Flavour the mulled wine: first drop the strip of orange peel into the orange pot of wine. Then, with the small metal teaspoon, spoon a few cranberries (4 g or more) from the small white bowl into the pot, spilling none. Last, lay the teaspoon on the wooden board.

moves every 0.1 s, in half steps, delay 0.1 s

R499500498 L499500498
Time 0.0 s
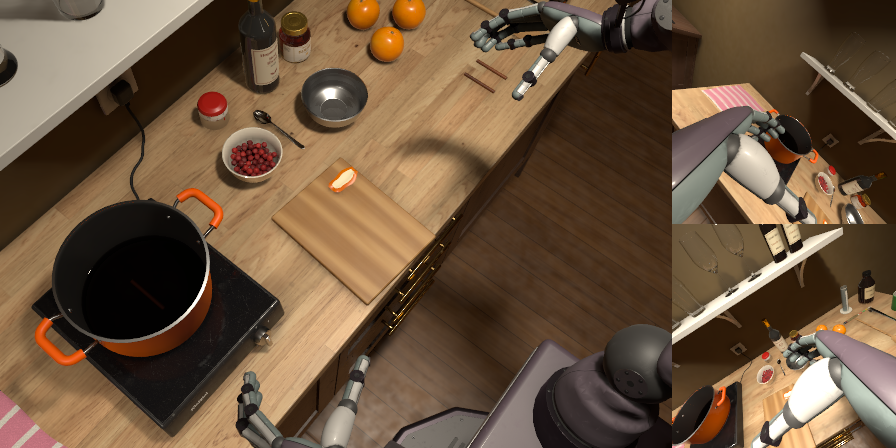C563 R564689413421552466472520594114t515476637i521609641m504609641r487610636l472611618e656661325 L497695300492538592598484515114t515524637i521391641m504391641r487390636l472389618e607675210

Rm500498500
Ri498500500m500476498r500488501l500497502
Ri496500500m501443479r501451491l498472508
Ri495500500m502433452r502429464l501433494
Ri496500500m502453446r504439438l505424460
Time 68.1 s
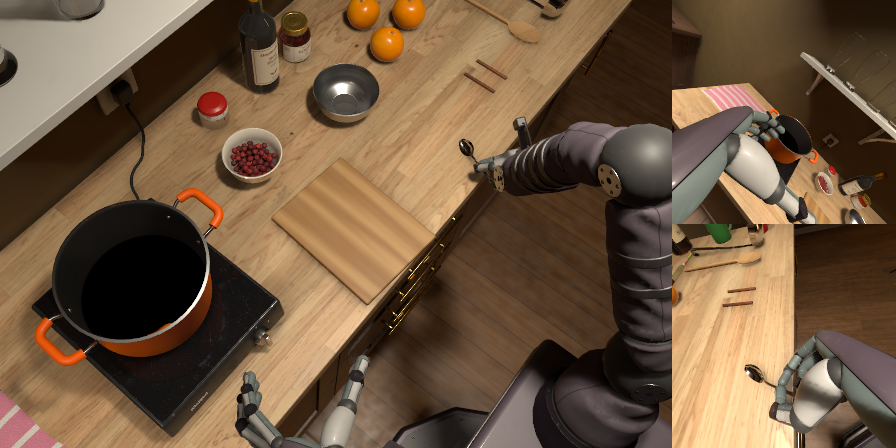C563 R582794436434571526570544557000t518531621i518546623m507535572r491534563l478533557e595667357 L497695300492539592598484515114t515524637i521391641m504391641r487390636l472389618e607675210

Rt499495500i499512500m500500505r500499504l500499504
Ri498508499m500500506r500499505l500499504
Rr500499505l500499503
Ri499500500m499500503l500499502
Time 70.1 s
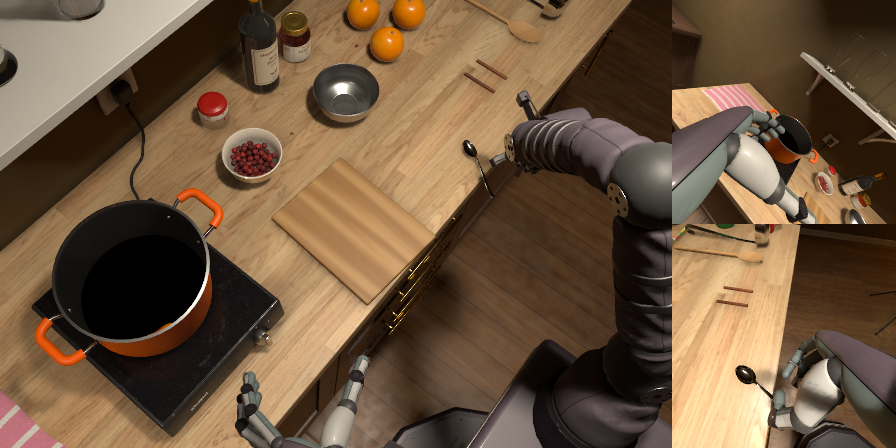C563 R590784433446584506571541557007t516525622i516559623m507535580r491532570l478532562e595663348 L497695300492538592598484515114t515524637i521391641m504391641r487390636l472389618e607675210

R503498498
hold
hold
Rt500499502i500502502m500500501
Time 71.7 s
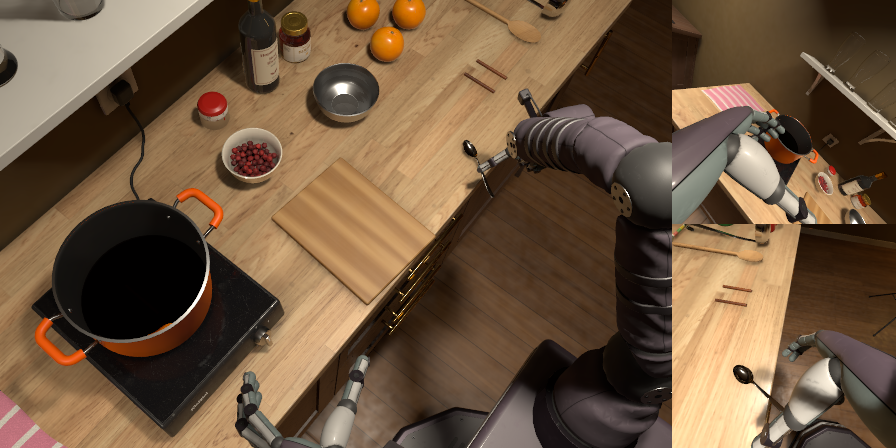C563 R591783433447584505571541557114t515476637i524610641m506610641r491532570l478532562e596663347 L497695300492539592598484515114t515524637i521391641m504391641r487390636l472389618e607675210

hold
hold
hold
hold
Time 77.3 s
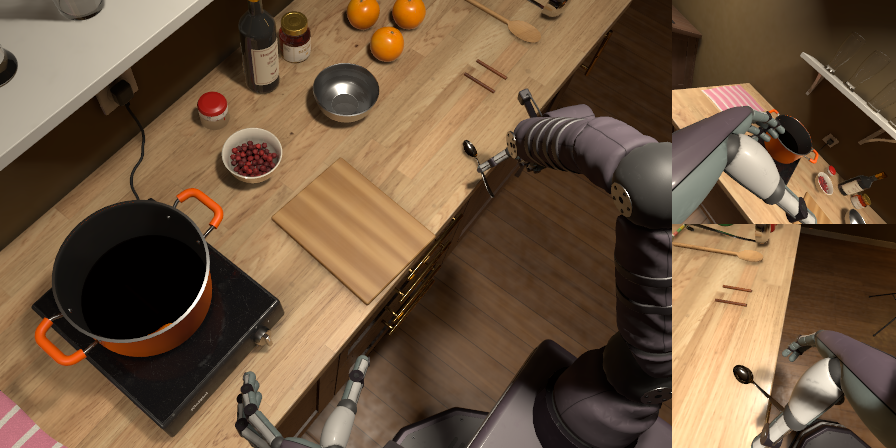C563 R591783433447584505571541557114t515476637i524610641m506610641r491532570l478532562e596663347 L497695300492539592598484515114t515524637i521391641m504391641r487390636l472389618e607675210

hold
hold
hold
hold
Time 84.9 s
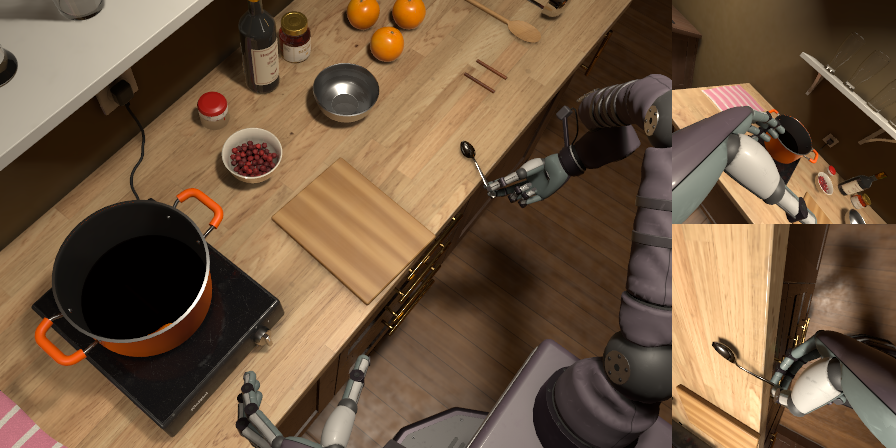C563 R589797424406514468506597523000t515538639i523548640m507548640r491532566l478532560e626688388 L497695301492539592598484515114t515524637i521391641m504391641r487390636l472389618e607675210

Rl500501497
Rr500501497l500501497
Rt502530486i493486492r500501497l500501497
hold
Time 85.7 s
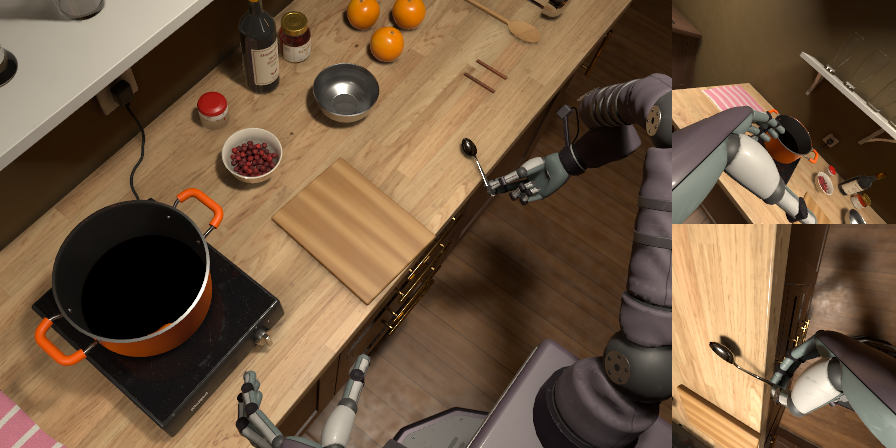C563 R589796424406516468508597525000t516537639i524548640m509548640r491534559l478534553e626687387 L497695301492539592598484515114t515524637i521391641m504391641r487390636l472389618e607675210

R474394492503506485500
R450386485494508485500
R429392481488508486500i494486493l500501500
R410408476481508488500
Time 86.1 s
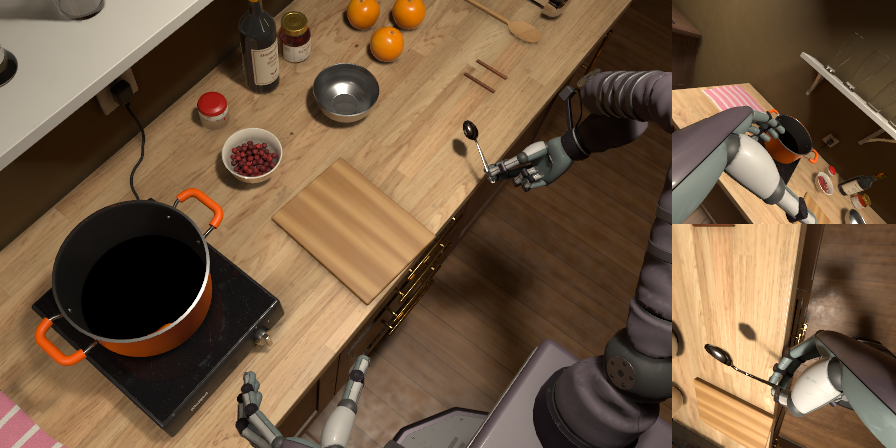C563 R582778423407524472518595524000t516537639i526547640m509548640r491536557l477535552e627671370 L497695301492539592598484515114t515524637i521391641m504391641r487390636l472389618e607675210

R396426472478510490500
R384444468475510493500
R378458465476510498500
R375468464477508500500
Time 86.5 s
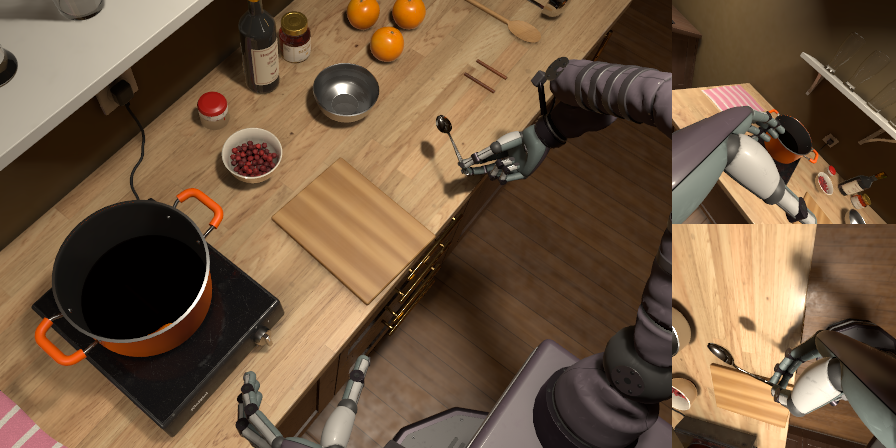C563 R567768419407525474523597512000t516537639i525548640m509548640r491536557l477536552e626666363 L497695300492539592598484515114t515524637i521391641m504391641r487390636l472389618e607675210

R374474462478508501500
R372476463479508500500
R372478463479508500500
R371480464482508501500
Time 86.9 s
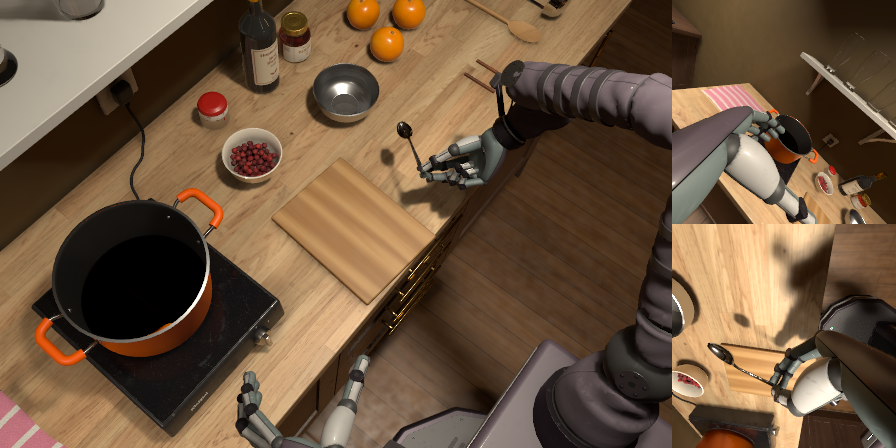C563 R543763413405522476523597497000t516537639i525548640m509548640r491536557l477536552e619666362 L497695300492539592598484515114t515524637i521391641m504391641r487390636l472389618e607675210

R371482464482508501500
R372484466479508500500
R371484469478508501500t504530486m496484490
R370486471476508502500
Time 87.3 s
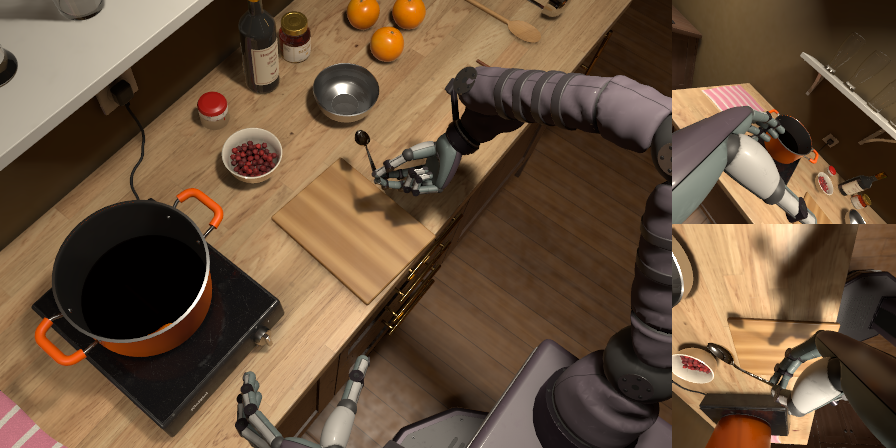C563 R524761408405519477523597487000t516537639i525548640m509548640r491536557l477536552e613667363 L497695300492539592598484515114t515524637i521391641m504391641r487390636l472389618e607675210

R369490474476510502500
R370492476474512503500
R370492478471516505500
R369492481469516506500
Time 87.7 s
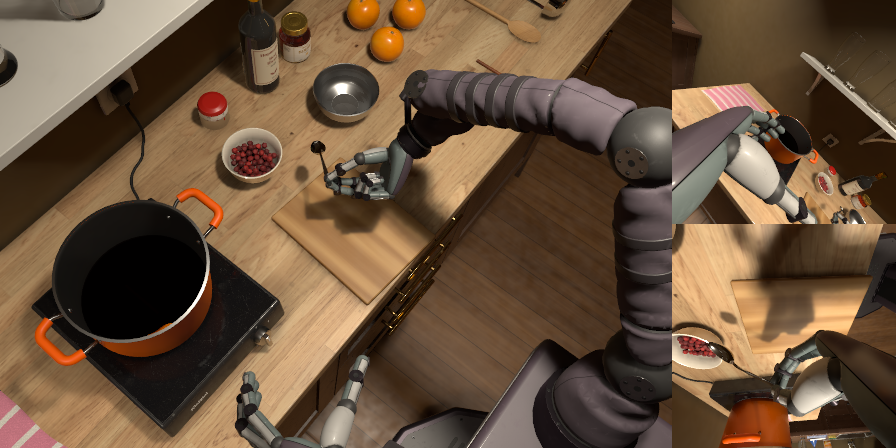C563 R503759404403515480520594472000t517537639i525548641m510548640r491536557l477536552e601670365 L496695300492539592598484515114t515524637i521391641m504391641r487390636l472389618e608675210

R370494483466518506500
R372494486466518506500
R378496490467518507500
R395496494472516507500
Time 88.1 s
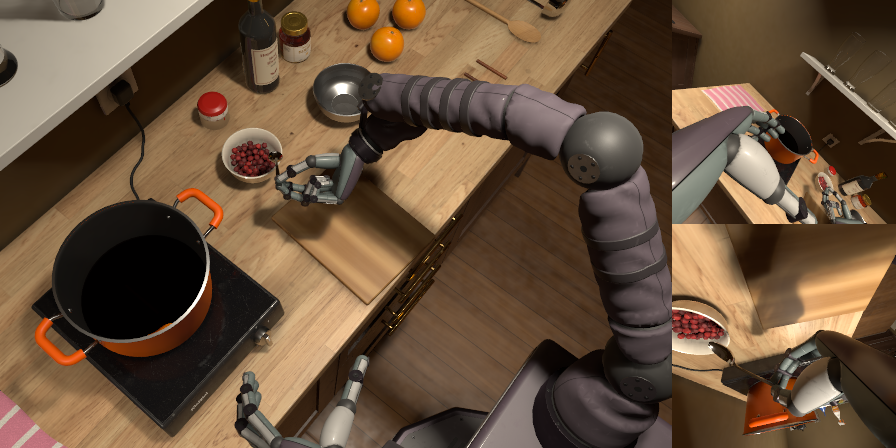C563 R481758402401509488514587453000t517537639i525548641m510548640r491536557l477536552e589677368 L496695300492539592598484515114t515524637i521391641m504391641r487390636l472389618e608675210

R417498497475512505500
R449498500484508505500
Rt504530486m495483490
hold
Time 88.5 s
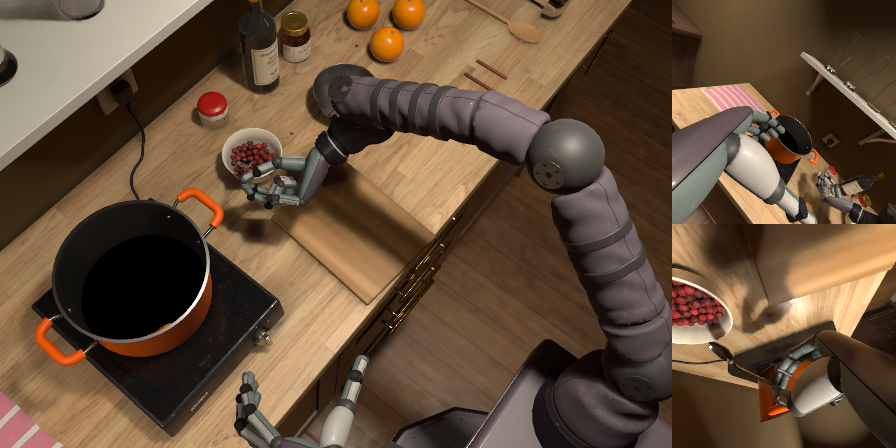C563 R467758402400505493508580441000t517537639i525548641m510548640r491536557l477536552e580684370 L496695301492539592598484515114t515524637i521391641m504391641r487390636l472389618e607675210

hold
hold
hold
hold
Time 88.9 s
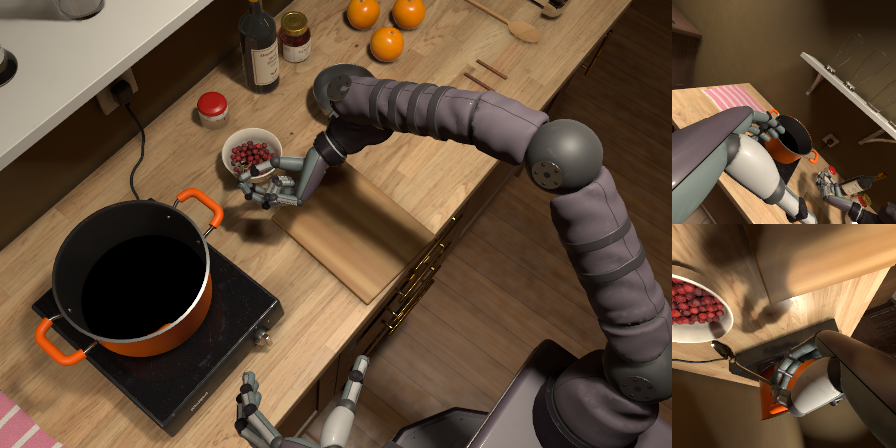C563 R467758402400505494507580441000t517537639i525548641m509547640r491536557l477536552e580685370 L496695300492539592598484515114t515524637i521391641m504391641r487390636l472389618e607675210

hold
R504498500
hold
hold
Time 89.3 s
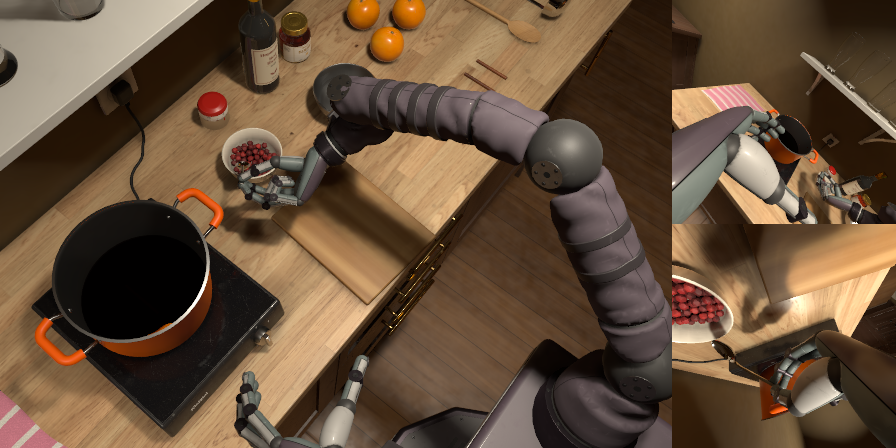C563 R467758402400505494507580441000t517537639i525548641m509547640r491536557l477536552e580685370 L496695300492539592598484515114t515524637i521391641m504391641r487390636l472389618e607675210

hold
hold
R504500502490502499500
R505502509481502499500
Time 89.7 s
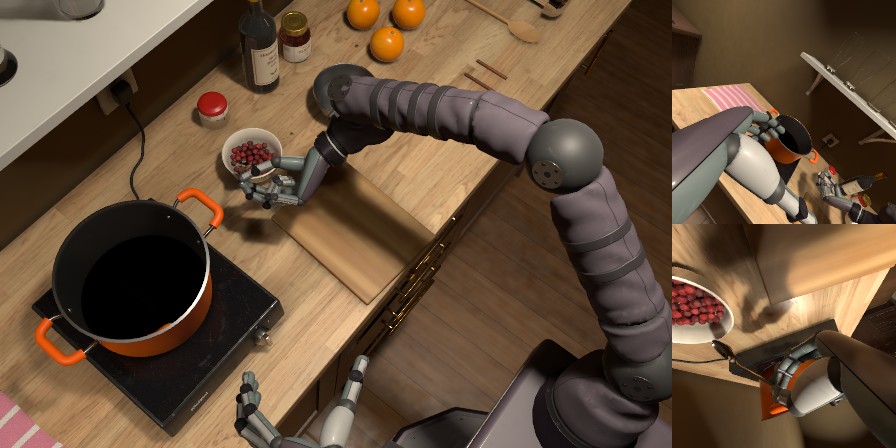C563 R467758403400505494507580441000t517537639i525548641m509547640r491536557l477536552e580685371 L496695301492539592598484515114t515524637i521391641m504391641r487390636l472389618e607675210

R508506514473502502500
R506508515471502503500
R506510515471502503500
R505514516473500502500
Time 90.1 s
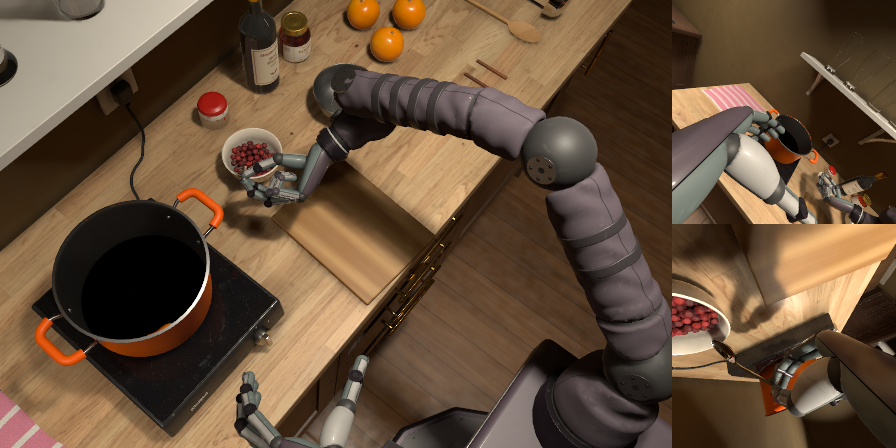C563 R468759405400504495506571429000t517537639i525548641m509547640r491536557l477536552e580688374 L496695301492539592598484515114t515524637i521391641m504391641r487390636l472389618e607675210

R504520519477500500500
R502526520479500500500
R501530522
R501530522
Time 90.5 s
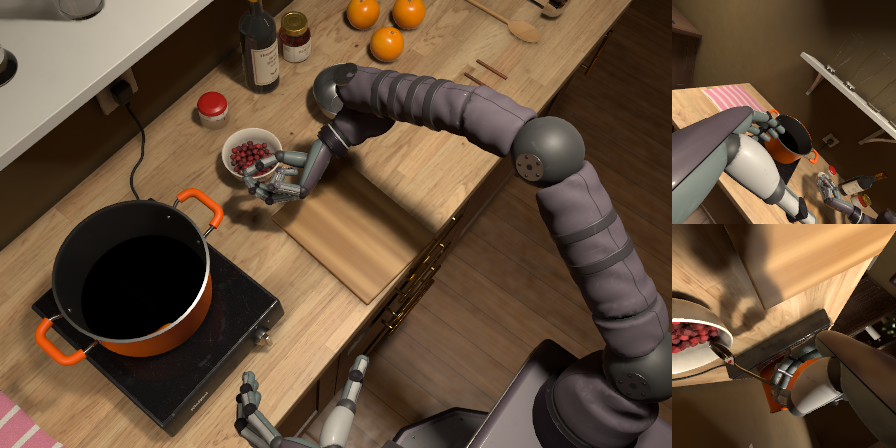C563 R468762408400503495506561421000t517537639i525547641m509548640r491536557l477536552e578694378 L496695301492539592598484515114t515524637i521391641m504391641r487390636l472389618e607675210

R502528524500500500500
R502528524504500500500
R502528524512500500500
R501528522517500502500
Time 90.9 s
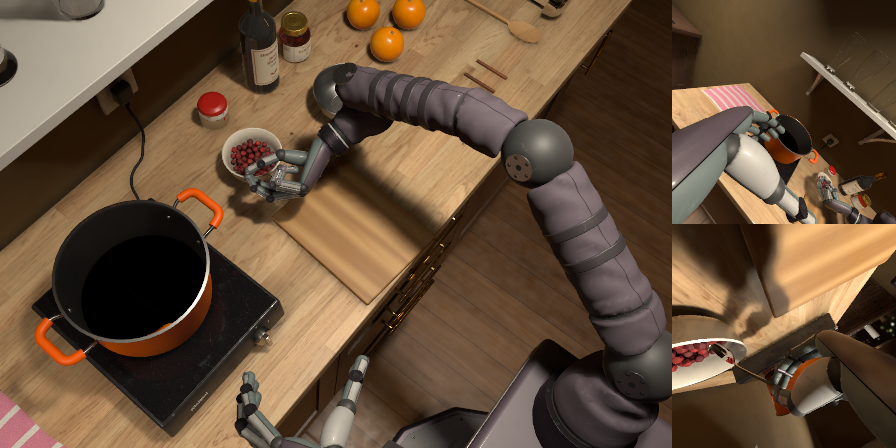C563 R468768412400503494506560421000t517537639i525548641m509548640r491536557l477536552e577699381 L496695300492539592598484515114t515524637i521391641m504391641r487390636l472389618e608675210

R499526519523500500500
R500522516528500500500
R502520511530500499500
R501516506531500501500
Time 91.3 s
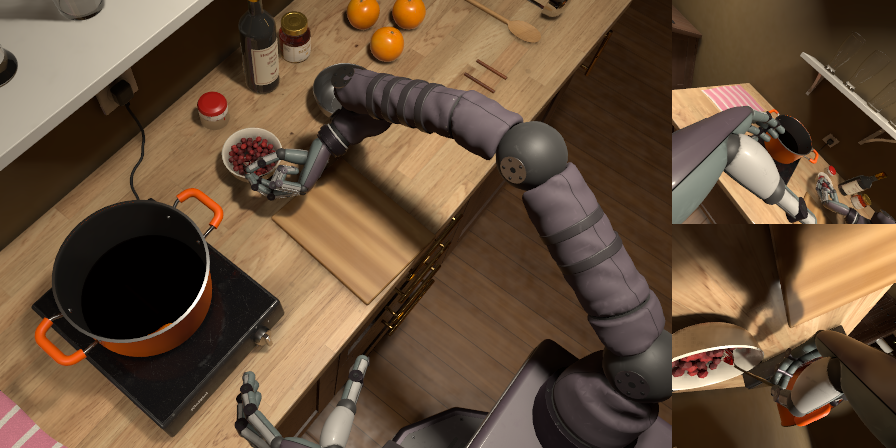C563 R468772416400503495506571429000t517537639i525547641m509548640r491536557l477536552e575701381 L496695300492539592598484515114t515524637i521391641m504391641r487390636l472389618e608675210

R501512502529500502500
R502508499531500501500
R502506496530500499500e494476478
R502502496530502499500
